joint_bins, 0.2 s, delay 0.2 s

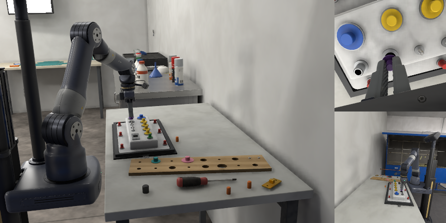R joints -58 36 78 -2 65 60, 325 411 91, 4 -1 -100, -2 -100 1, 10. Torso joints 461. Base. Camera 237 -1196 531, 16 95 -26, 99 -17 -3

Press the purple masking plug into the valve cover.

128 132 131 128 122 128 0 128 128 128 128
